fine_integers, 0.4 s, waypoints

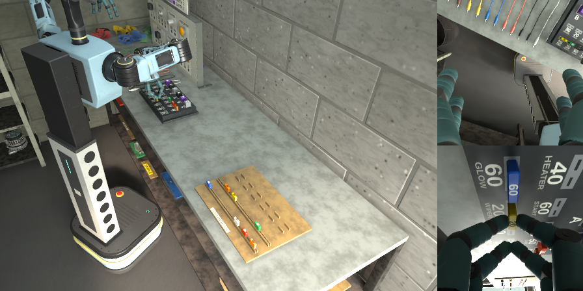R 354 -81 918, -15 -43 -89, 91 -42 5, 4, tips 18 -8 130, 19 13 130, -19 7 131, -19 -5 131. L 401 272 1261, 0 0 -100, 0 -100 0, 112, tips 19 66 131, 19 -66 131, -19 -66 131, -19 66 131. Base. Camera -719 -1222 1828, 64 44 -63, 58 -82 1
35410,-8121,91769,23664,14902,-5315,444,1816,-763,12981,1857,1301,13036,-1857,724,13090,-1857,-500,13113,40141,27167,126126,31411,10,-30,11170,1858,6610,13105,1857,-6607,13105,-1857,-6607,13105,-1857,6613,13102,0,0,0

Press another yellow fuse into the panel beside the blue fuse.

35478,-8062,91795,23672,14888,-5292,2129,1871,-1578,13034,1857,2051,13036,-1857,1575,13103,-1857,-1597,13121,40166,27199,126082,31408,9,-34,11170,1858,6610,13105,1857,-6607,13105,-1857,-6607,13105,-1857,6613,13102,-1,-4,-1
